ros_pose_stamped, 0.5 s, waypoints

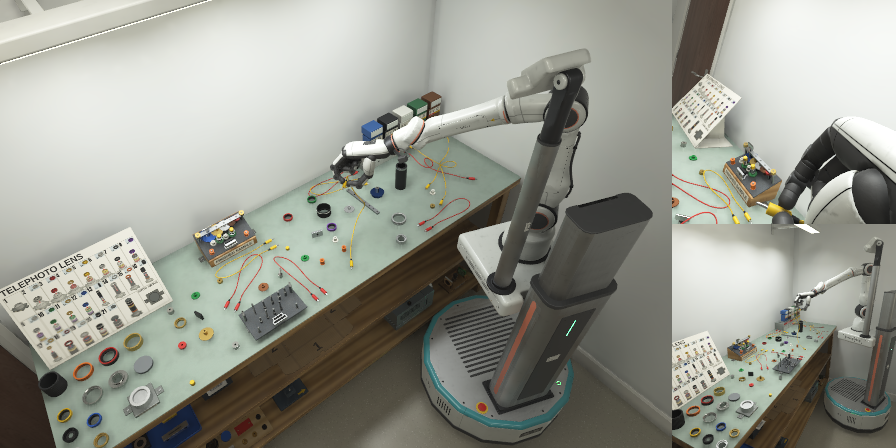R 336 554 1134, -6 48 -87, 49 78 39, 0, tips 24 53 154, 26 79 156, 9 64 89, -15 61 79, -31 60 72. Base. Camera -757 816 2110, 68 -14 -72, -27 -96 -7
pose: {position: {x: 0.3360, y: 0.5540, z: 1.1336}, orientation: {x: -0.238, y: -0.938, z: -0.233, w: 0.092}}
gripper: {position: 0.0000}
thumb: {thumb_x: 0.0243, thumb_y: 0.0527, thumb_z: 0.1543}
index: {index_x: 0.0260, index_y: 0.0789, index_z: 0.1565}
middle: {middle_x: 0.0094, middle_y: 0.0638, middle_z: 0.0889}
ring: {ring_x: -0.0146, ring_y: 0.0608, ring_z: 0.0791}
little: {little_x: -0.0312, little_y: 0.0599, little_z: 0.0719}
base: {forward: 0.0000, left: 0.0000, turn_left: 0.000}

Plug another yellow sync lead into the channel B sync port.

pose: {position: {x: 0.2365, y: 0.5773, z: 1.2276}, orientation: {x: -0.171, y: -0.936, z: -0.280, w: 0.124}}
thumb: {thumb_x: 0.0254, thumb_y: 0.0617, thumb_z: 0.1502}
index: {index_x: 0.0280, index_y: 0.0698, index_z: 0.1514}
middle: {middle_x: 0.0094, middle_y: 0.0639, middle_z: 0.0890}
ring: {ring_x: -0.0143, ring_y: 0.0605, ring_z: 0.0794}
little: {little_x: -0.0306, little_y: 0.0598, little_z: 0.0718}
base: {forward: -0.0005, left: 0.0002, turn_left: 0.000}
